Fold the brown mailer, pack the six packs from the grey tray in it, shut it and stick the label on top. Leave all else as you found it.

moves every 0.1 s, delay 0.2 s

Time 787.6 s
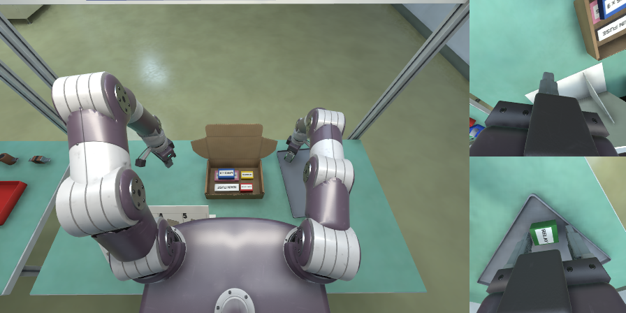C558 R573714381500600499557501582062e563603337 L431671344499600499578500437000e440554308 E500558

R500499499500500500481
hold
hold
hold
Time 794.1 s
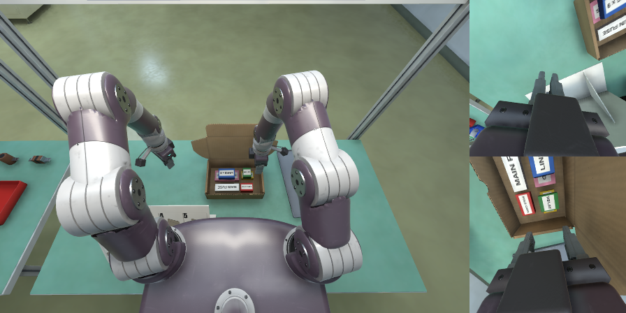C558 R528684349500600500499500600059e534562322 L431671345500600499577500436013e441555308 E500558

R541473507 L508488520502521496500
R537471511499500499494 L509487523502524495507
R529473512 L511486525503526495500
R519476514500500500506 L513485525503526495507
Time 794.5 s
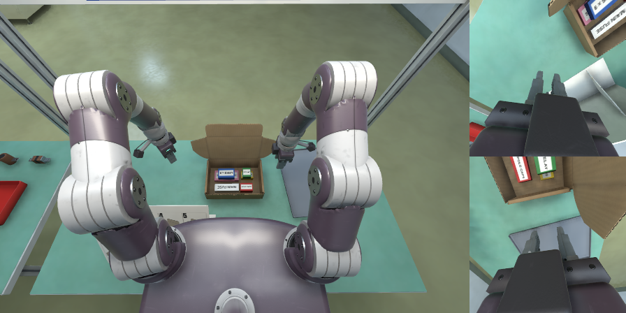C558 R548674349500600500499500600038e547554317 L434667351504600500560498420021e441554309 E500558

R507479521500499504500 L514485525503525494500
R496482529500499508504 L514487523502523495507
R490485534500500510500 L514490521502519496500
R487488533500500509503 L514492518502514497503
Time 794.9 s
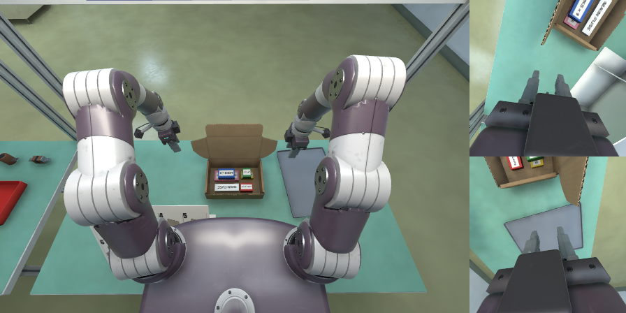C558 R556663356497600500498500600038e553551314 L439661363511599501525498403035e442556312 E500558

R486494524500500506500 L515496512501508498500
R486499514500500504500 L516500506501503499500
R484504504 L517505501
R483507498 L516507498
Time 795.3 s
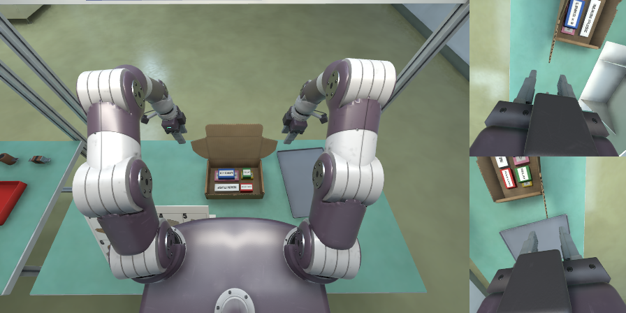C558 R551658370485599499498501600045e553555318 L445658371515599499503499400045e444558315 E500558

R489505497 L509505498
L503501498
hold
hold
